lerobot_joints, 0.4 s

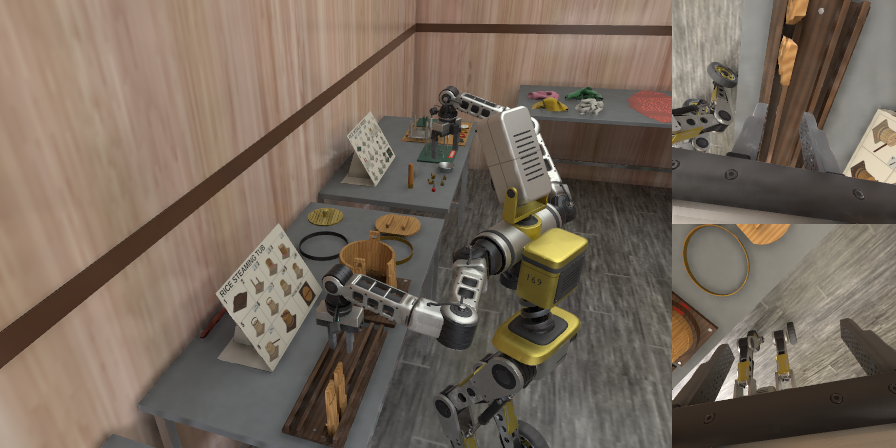R joints 135 23 -123 52 -51 106 -158, 516 -232 402, 0 0 -100, 0 -100 0, 110. L joints 78 125 -70 102 -81 99 -81, 160 595 202, 0 0 -100, 87 49 -1, 34. Torso joints 387. Base. Camera -597 1200 1117, 68 -54 -50, -64 -77 -4
{"right_j1.pos": 134.6, "right_j2.pos": 22.8, "right_j3.pos": -122.9, "right_j4.pos": 51.7, "right_j5.pos": -50.8, "right_j6.pos": 106.1, "right_j7.pos": -157.6, "right_grip.pos": 100, "left_j1.pos": 78.4, "left_j2.pos": 124.6, "left_j3.pos": -70.4, "left_j4.pos": 102.5, "left_j5.pos": -81.2, "left_j6.pos": 98.5, "left_j7.pos": -81.3, "left_grip.pos": 31, "t1.pos": 387.5, "forward.pos": 0.0, "left.pos": 0.0, "turn_left.pos": 0.0}

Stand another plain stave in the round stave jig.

{"right_j1.pos": 134.6, "right_j2.pos": 22.9, "right_j3.pos": -123.0, "right_j4.pos": 52.0, "right_j5.pos": -50.9, "right_j6.pos": 105.8, "right_j7.pos": -157.4, "right_grip.pos": 100, "left_j1.pos": 78.3, "left_j2.pos": 125.9, "left_j3.pos": -72.2, "left_j4.pos": 95.2, "left_j5.pos": -82.8, "left_j6.pos": 98.0, "left_j7.pos": -89.1, "left_grip.pos": 31, "t1.pos": 388.7, "forward.pos": 0.0, "left.pos": 0.0, "turn_left.pos": 0.0}
